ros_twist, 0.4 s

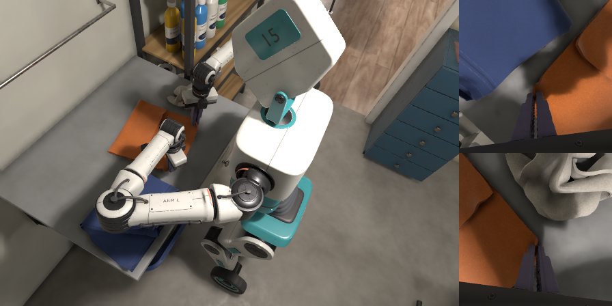R 395 -114 186, 7 8 -99, -64 -76 -10, 5. L 357 121 186, 8 -5 -100, 86 -50 10, 5. Base. Camera 3 602 1201, 16 -53 -83, -88 -45 12

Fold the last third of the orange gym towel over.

right_twist: {linear: {x: 0.005, y: 0.006, z: -0.002}, angular: {x: 0.00, y: 0.00, z: 0.00}}
right_gripper: {position: 0.006}
left_twist: {linear: {x: 0.007, y: -0.006, z: 0.000}, angular: {x: 0.00, y: 0.00, z: 0.00}}
left_gripper: {position: 0.007}
cmd_vel: {linear: {x: 0.000, y: 0.000}, angular: {z: 0.000}}
